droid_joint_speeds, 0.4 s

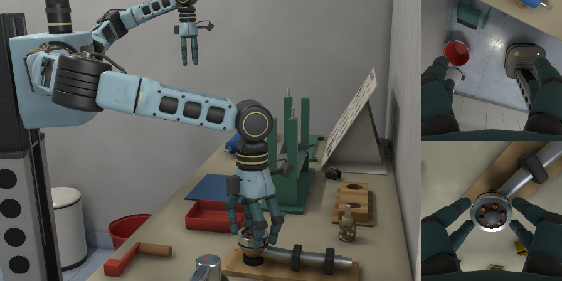R joints 97 70 -113 74 -83 75 -113, 483 -502 73, 0 0 -100, 43 -90 0, 54, tips 19 -35 131, 19 35 131, -19 35 131, -19 -35 131. L joints 156 75 -134 102 108 -107 114, 402 405 316, 0 0 -100, 0 -100 0, 112, tips 19 66 131, 19 -66 131, -19 -66 131, -19 66 131. Torso joints 641. Base. Camera 357 -1327 485, 6 96 -26, 100 -7 -4

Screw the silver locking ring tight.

[-0.04, 0.01, 0.07, 0.01, -0.03, 0.01, -1.67, 0.51, 0.000, 0.000, 0.000, 0.000, 0.000, 0.000, 0.000, 0.000, 0.000, 0.000, 0.000, 0.000, -0.05, 0.01, 0.06, 0.00, -0.01, -0.02, 0.00, 0.00, 0.000, 0.000, 0.000, 0.000, 0.000, 0.000, 0.000, 0.000, 0.000, 0.000, 0.000, 0.000, -0.001, 0.000, 0.000, 0.000]
